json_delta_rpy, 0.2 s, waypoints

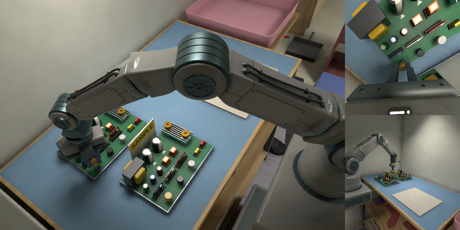R 640 279 59, 0 0 -100, -55 -84 0, 20. Base. Camera 164 503 774, 39 -52 -76, -84 -54 -6

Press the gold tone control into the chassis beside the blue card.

{"arm": {"position": {"x": 0.1, "y": 0.2, "z": -7.7}, "rotation": {"roll": 0.2, "pitch": -0.1, "yaw": 0.1}, "grip": 0.00}, "base": {"forward": 0.2, "left": 0.0, "turn_left": 0.0}}
